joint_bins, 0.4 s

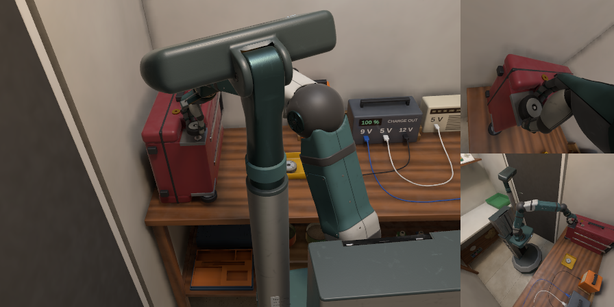R joints -33 15 88 40 1, 548 336 1008, -1 1 -100, 85 53 0, 50, tips 16 14 124, 24 79 125, 6 78 125. Torso joints 462. Base. Camera -428 194 1643, 79 4 -61, -2 -99 -10

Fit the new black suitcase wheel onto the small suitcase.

128 129 136 119 128 93 128 128 128 128 128 128 128 128 128 128 128 128 128
